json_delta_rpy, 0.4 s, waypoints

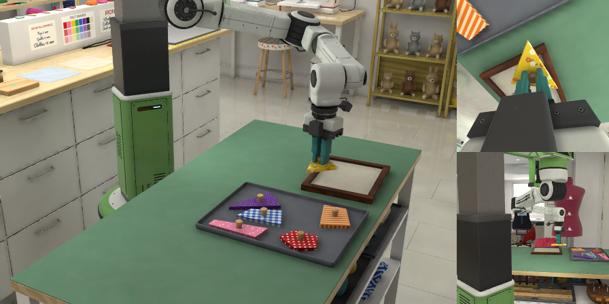R 719 245 93, 0 0 -100, -91 -41 0, 15. Base. Camera 1916 -603 711, -83 40 -38, 43 90 1

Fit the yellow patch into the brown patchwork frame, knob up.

{"arm": {"position": {"x": -33.1, "y": 39.3, "z": -20.8}, "rotation": {"roll": 0.3, "pitch": 0.4, "yaw": -6.1}, "grip": 0.01}, "base": {"forward": 0.1, "left": -0.2, "turn_left": 0.0}}
